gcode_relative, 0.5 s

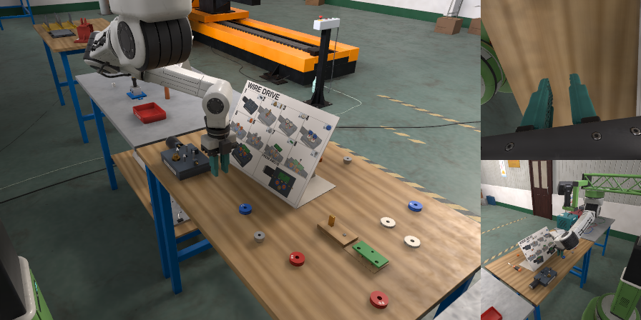R 531 136 104, 0 0 -100, 100 3 0, 25. Base. Camera 94 -662 695, 46 72 -52, 84 -54 0

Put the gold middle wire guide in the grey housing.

G91 G1 X60.0 Y-99.9 Z-0.1 A0.2 B-0.1 C0.1 S24.2
